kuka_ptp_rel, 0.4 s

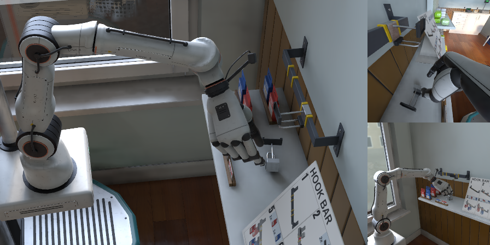R joints 12 5 97 -65 67 103, 651 -266 917, 51 -12 -85, -22 -97 0, 26, tips 21 34 176, 22 100 178, 9 62 105, -14 57 94, -31 55 84. Torso joints 240. Base. Camera 275 -1226 2085, 12 68 -72, 98 -19 -1

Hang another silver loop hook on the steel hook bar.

PTP_REL {A1 -0.66, A2 2.00, A3 -0.02, A4 -0.62, A5 1.02, A6 1.09}
GRIP(29.5)
